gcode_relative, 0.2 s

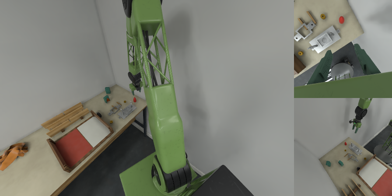R 707 -127 252, 26 -8 -96, 6 -99 10, 60. Camera 12 154 882, 63 -36 -69, -50 -87 0

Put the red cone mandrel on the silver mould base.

G91 G1 X35.4 Y-8.3 Z-26.1 A0.8 B-2.5 C1.1 S60.3
